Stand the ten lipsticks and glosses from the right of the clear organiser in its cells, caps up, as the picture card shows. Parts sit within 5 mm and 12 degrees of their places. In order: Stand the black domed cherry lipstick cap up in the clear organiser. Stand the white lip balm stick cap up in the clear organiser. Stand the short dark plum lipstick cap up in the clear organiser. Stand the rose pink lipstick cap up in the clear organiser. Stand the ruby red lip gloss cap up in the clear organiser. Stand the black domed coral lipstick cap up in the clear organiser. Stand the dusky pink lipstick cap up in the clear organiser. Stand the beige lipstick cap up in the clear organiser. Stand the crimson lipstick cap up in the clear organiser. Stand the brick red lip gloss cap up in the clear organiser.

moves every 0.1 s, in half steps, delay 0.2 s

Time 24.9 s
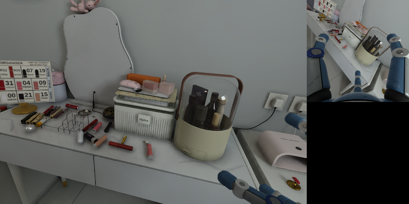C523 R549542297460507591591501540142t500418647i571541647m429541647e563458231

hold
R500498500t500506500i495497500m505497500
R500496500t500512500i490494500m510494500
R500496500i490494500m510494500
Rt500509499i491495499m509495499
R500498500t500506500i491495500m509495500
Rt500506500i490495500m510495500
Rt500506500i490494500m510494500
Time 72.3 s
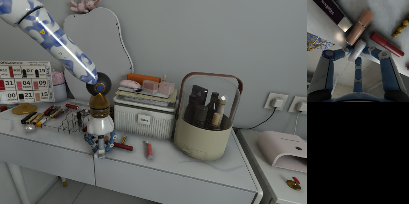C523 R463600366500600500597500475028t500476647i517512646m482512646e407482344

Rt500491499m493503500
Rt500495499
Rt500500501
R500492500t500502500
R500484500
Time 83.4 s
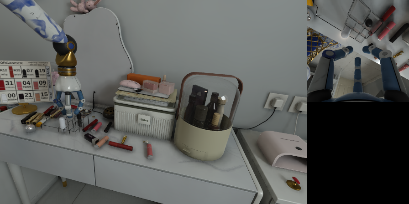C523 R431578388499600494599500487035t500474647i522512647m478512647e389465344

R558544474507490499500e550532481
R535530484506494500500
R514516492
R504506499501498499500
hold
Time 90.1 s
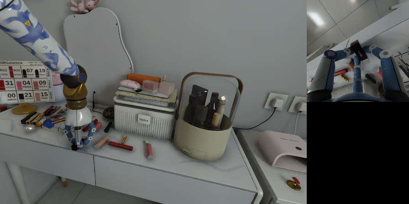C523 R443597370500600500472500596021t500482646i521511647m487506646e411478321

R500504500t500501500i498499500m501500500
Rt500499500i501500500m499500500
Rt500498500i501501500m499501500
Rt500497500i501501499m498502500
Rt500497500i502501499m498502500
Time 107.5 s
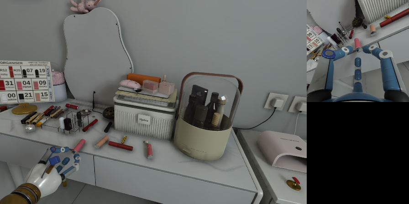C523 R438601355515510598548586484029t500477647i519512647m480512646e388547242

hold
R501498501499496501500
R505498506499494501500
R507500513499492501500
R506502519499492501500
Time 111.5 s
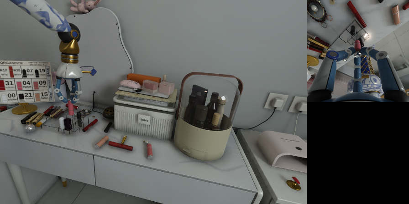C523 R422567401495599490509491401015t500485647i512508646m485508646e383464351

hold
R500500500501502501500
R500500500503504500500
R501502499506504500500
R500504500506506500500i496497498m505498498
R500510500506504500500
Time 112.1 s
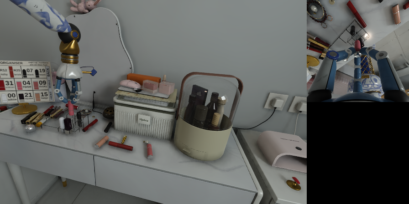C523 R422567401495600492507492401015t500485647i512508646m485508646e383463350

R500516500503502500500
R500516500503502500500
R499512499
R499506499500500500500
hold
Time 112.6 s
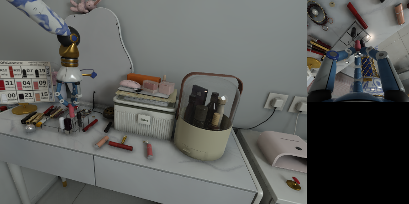C523 R422571401494600496504496400015t500485647i513508646m485508646e384464350

hold
hold
R500502500500502500500
R500506500
R500512500500504500500
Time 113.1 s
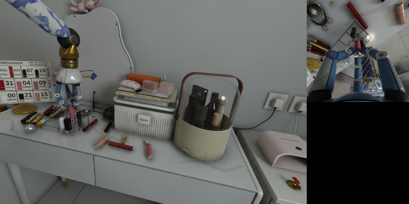C523 R422571401494600495504496400015t500485647i513508646m485508646e384464350

R499518499499506499500
R499528499
R500534500500502500500
R500534500500502500500
R499532501499500499500
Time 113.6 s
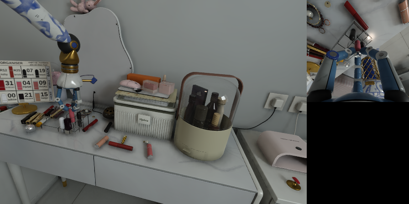C523 R422578401494600495500495400015t500485647i513508646m485508646e385467352

R497526503497500497500
R497520506496500496500e502512511
R498512504496500496500
R500506503
hold
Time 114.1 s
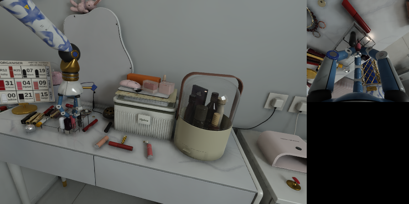C523 R421584402497600492500492400015t500485647i513508646m485508646e386470356

hold
Rt500503498i496498498m503497498
Rt500501500i499499500m501499500
Rt500499500i501500500m499500500
Rt500498500i501500500m499501500
Rt500497500i502501500m498501500
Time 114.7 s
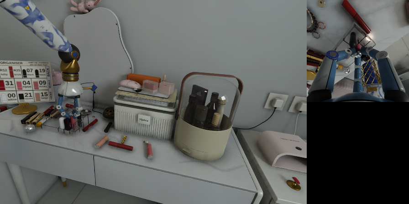C523 R421585402497600492500492400016t500485646i513508647m485509647e386470356

Rt500497500i502501499
Ri502501500m498501500
Rt500497501m500500499
Ri502501500m500500499
R500494500m501500500
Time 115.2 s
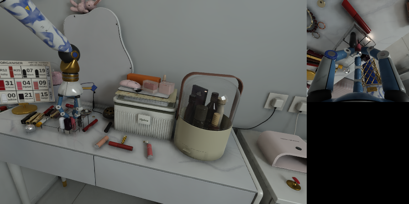C523 R421585402497600492500492400022t500482646i516510647m483510646e386470356

R500488500m500500501
R503478500500494500500
R507470505501484501500
R517468509503466503500
R525472515504448504500
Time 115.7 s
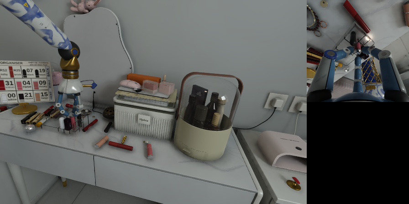C523 R422580403497600492506493400023t500481647i517510646m483510647e386469355

R533482521506434503500
R539494524507422502500t500497500i502501500m498501500
R540512523507418502500t500496500i503502500m497502500
R540528523507420502500t500496500m497502500e547538498
R537540523507422502500i502501500e548544499
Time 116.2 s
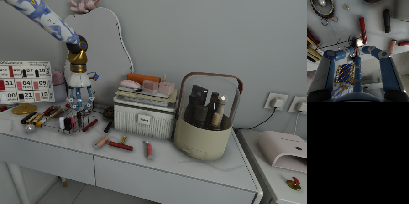C523 R432578409499600496571498429028t500478647i519511646m481511647e393473353

R533544521506430500500e542546502
R523534517504448499500e528534501
R515522508504466499500
R508510503503484500500
hold
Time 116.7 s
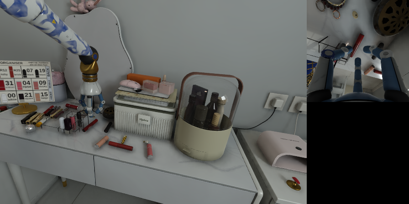C523 R439587413500600500596500472031t500476647i520512646m480512647e402483353

hold
hold
hold
R499506499
R499516499
R499528499
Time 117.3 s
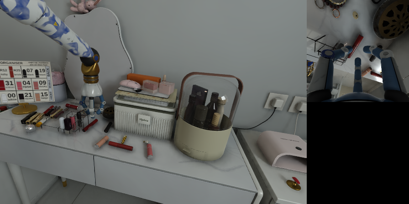C523 R439588413499600500596501473031t500476647i520512646m480512647e403484353

R500536500499500499500
R500538500
R499534499
R499530499501500499500
R500524500
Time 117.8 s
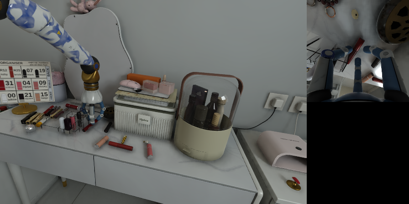C523 R439598413500600500596500473031t500476647i520512646m480512647e404488356

R500516500
R500510500
hold
R501510499
hold
Rm499500500
Ri501500500
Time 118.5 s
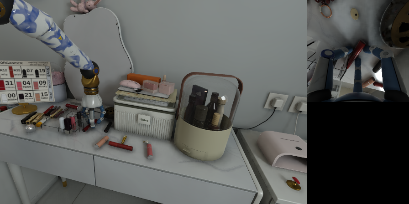C523 R439600413500600500596500473031t500476646i520512646m480512646e405490357

hold
R500506500i501500501
R500504500
R500502500
R501500499
Rt500502500i499499500m502499500
R499500499t500505500i496497500m504498500
hold
Rt500505500i496498500m504498500
Rt500500499i498499500m504498500
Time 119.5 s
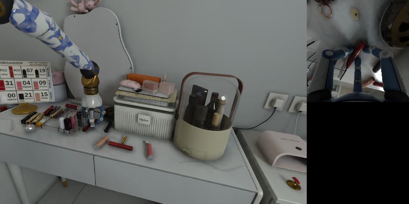C523 R439600413500600500596500473025t500480647i518510647m482510647e405490357

Ri500500499m504497500
Rm505497500
Ri501500500m505497500
Rt500499500m505497499
Rm506496499
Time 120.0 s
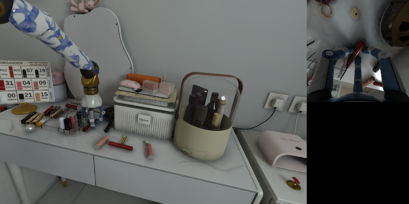C523 R439600413500600500596500472022t500479646i517510646m485509647e405489357

Rm506496499
hold
Rm505496499
Rm506496499
Rt500501500
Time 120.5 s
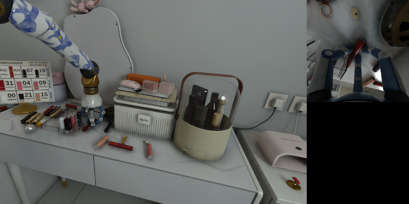C523 R439600413501600500596499473021t500477647i518510647m490507648e405489357

Rm506496499
Rt500503499i496498499m505496497
Rt500507497i492496496m508494494
R501502501
R500492500t500507498
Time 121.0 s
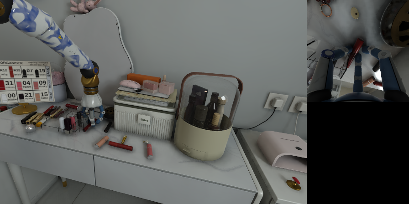C523 R439600413500600500596500473016t500476647i515508646m494505647e405490357

R500480500i498499499
R500464500m504494497
R500446500i499499500
R500424500
R501410499500496500500
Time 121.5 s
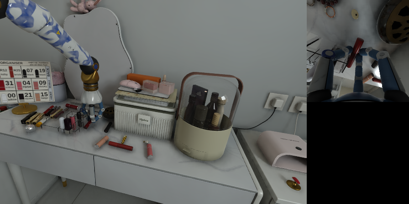C523 R439592413501600500596499473012t500477647i511506643m496506646e403485355

R500416489499484501500e490462468
R501432477499468501500
R501460463499444501500
R498484450499426501500
R499496446499420501500
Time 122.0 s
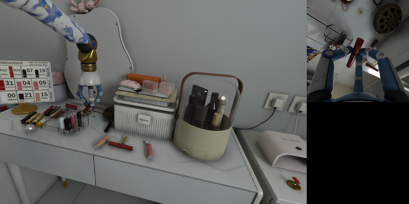C523 R439573406501600500600499506012t500477647i511506643m496506646e400475346

R499498443500416503500
R501498442500414503500e512490442
R501500442499414501500e512492442
R499500443499414501500e509492445
R499500443499416501500e508494447
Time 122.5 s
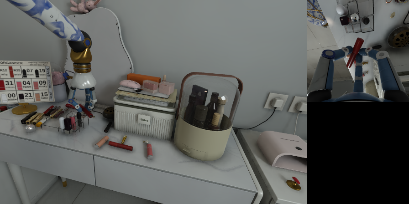C523 R439572392501600500570499571012t500477647i511506643m496506646e403470331

R499500443499416501500
R499500443499414501500
R499500446499414501500
R499506449500416503500
R500520459500414503500e519518453
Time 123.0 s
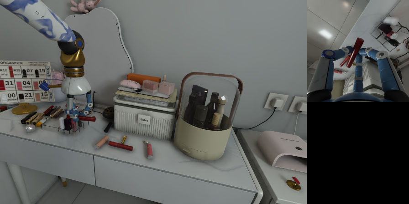C523 R439572375501600500487500599012t500477647i511506643m496506646e404468316

R500534473500414500500e527530461
R499550487500416500500
R500558497500416500500
R500562500500418500500
R500558500500426500500
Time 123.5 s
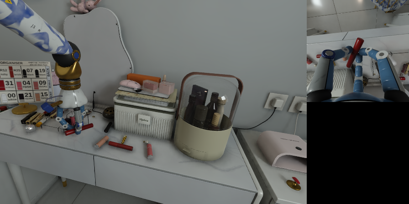C523 R439583370500600500423500564012t500477647i511506643m496506646e411477307

R499542501499444499500
R499524501499464499500
R497512500500482500500e507514493
hold
hold
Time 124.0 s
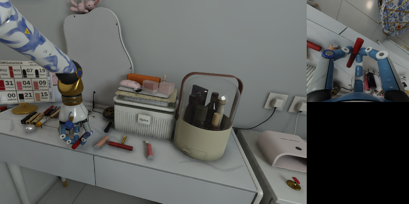C523 R439594370500600500403500523012t500477647i511506643m496506646e417486307

R500498500
R501500499500502500500
R503504500500508500500
R503508503500512500500
R503514506501516499500
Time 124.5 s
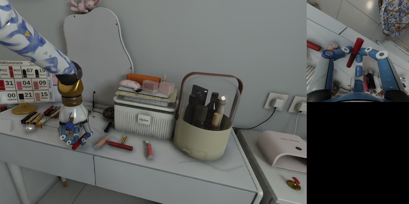C523 R439594370500600500403500525012t500477647i511506643m496506646e417486307

R503518506501518499500
R501518501500514500500
R501516501500508500500
R501510501
R500506500i499500500
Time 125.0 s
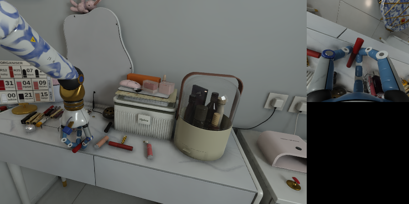C523 R440599371500600500407500537012t500477647i511506643m496506646e418488309

Rt500504498i502501501m499497498
Rt500500499i507504502m490502500
Rt500498500i510506503m484506501
Ri509506502m484506501
Rm487505501
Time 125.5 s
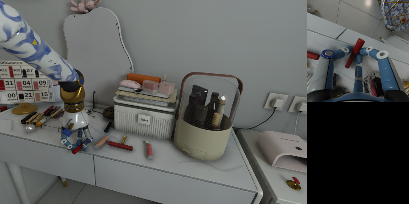C523 R440599371500600500407500538024t500476646i517510646m486509646e419488310

Rm494502500
Rm498500500
Rm501500500
R501492499
R501482499500502500500
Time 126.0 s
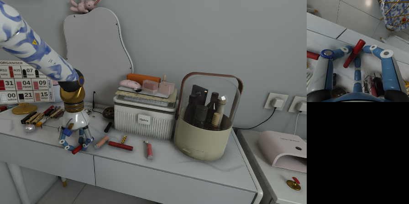C523 R440599371500600500407500538033t500475647i521513646m478512646e419488310

R499470499503506500500
R497464497507514499500
R499470493516532499500
R499480487524550500500e478474452
R499488482534564501500
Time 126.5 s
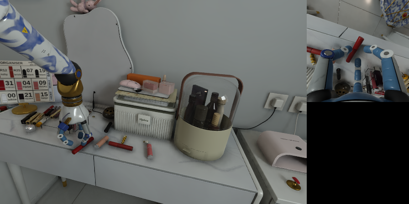C523 R440592370502600509416497554033t500475647i521513646m479513646e415482305

R498492480538572506500t500503500i498499500m502499500
R497494481541572512500t500503499i498498499m502498499
R498494483543570517500t500506498i494496498m506496498
R499494482544570522500t500501500i500499500m500499500
R499496482544566524500t500503499i497498499m503498499
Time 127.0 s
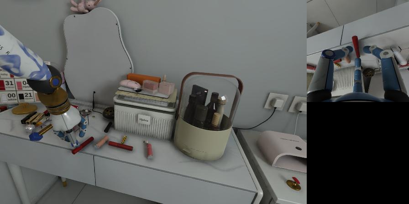C523 R440589366510591541469463588025t500480646i518510645m482510645e407476290

R498498483544562530500t500498501i501501501m499501501
R498500483547562536500t500501500i498499500m502499500
R498506483549558539500t500498501i501501501m499501501
R498514483549554542500
R499518482549548544500
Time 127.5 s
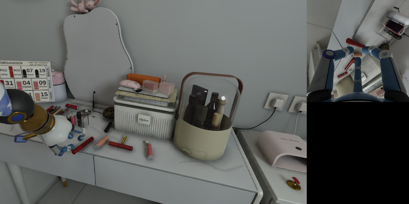C523 R440589362516573567530432567024t500480646i517510646m483510646e403489266

R499522484552546547500
R499524484553542552500
R499524484552536556500
R499524484551530559500
R498524486551526559500
